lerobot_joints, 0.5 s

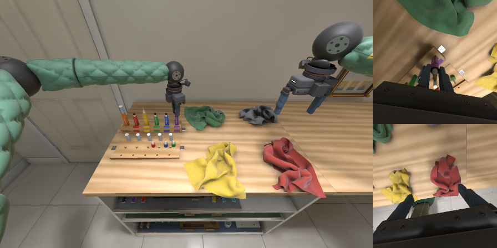R joints 104 78 -84 130 -75 103 -126, 536 -400 260, 0 0 -100, 0 -100 0, 110. L joints 99 32 -99 105 96 -84 -166, 736 31 122, 0 0 -100, -86 -51 0, 20. Torso joints 563. Base. Camera 147 -6 532, 77 -2 -64, -3 -100 0
{"right_j1.pos": 104.2, "right_j2.pos": 78.4, "right_j3.pos": -84.2, "right_j4.pos": 130.1, "right_j5.pos": -75.3, "right_j6.pos": 102.9, "right_j7.pos": -126.5, "right_grip.pos": 100, "left_j1.pos": 99.2, "left_j2.pos": 31.8, "left_j3.pos": -98.9, "left_j4.pos": 105.5, "left_j5.pos": 95.9, "left_j6.pos": -84.0, "left_j7.pos": -166.2, "left_grip.pos": 18, "t1.pos": 563.3, "forward.pos": 0.0, "left.pos": 0.0, "turn_left.pos": 0.0}

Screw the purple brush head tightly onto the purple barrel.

{"right_j1.pos": 104.2, "right_j2.pos": 78.4, "right_j3.pos": -84.2, "right_j4.pos": 130.1, "right_j5.pos": -75.3, "right_j6.pos": 102.9, "right_j7.pos": -126.5, "right_grip.pos": 100, "left_j1.pos": 99.2, "left_j2.pos": 31.8, "left_j3.pos": -99.1, "left_j4.pos": 105.5, "left_j5.pos": 96.1, "left_j6.pos": -83.5, "left_j7.pos": -163.6, "left_grip.pos": 32, "t1.pos": 563.3, "forward.pos": 0.0, "left.pos": 0.0, "turn_left.pos": 0.0}
